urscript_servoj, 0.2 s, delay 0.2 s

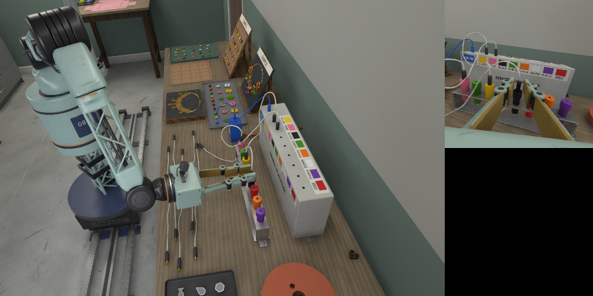R joints 13 66 90 106 76 24, 1039 86 137, 55 83 -12, 83 -55 -1, 26. Torso joints 140. Camera 1434 -450 844, -51 55 -66, 77 63 -7
servoj([0.2310, 1.1566, 1.5629, 1.8465, 1.3185, 0.4161])
rq_move(217)
set_torso([0.140])

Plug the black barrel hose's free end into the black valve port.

servoj([0.2932, 1.1080, 1.5889, 1.7288, 1.3263, 0.3599])
